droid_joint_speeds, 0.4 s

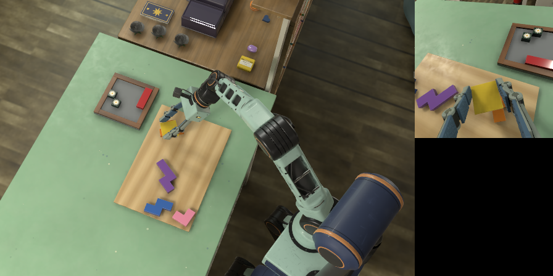R joints -10 30 -30 102 -114 -56 -108, 611 17 952, 38 47 -79, 78 -63 0, 54. Torso joints 290. Base. Camera 37 650 2660, 23 -36 -90, -79 -61 4

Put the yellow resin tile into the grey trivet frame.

[-0.25, 0.34, -0.13, -0.47, 0.17, 0.37, 0.84, 0.67, 0.001, 0.000, 0.000, 0.000]
